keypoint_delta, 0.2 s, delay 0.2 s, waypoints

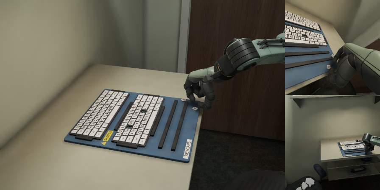R 184 513 886, -3 100 6, -48 -7 87, 11, tips 22 35 128, 24 78 130, 8 52 90, -13 48 80. Base. Camera 537, 0 47 88, 100 0 0

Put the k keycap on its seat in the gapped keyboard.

R495510497503501496498500504t500500500i500500500m500500500r500500500 B501500500
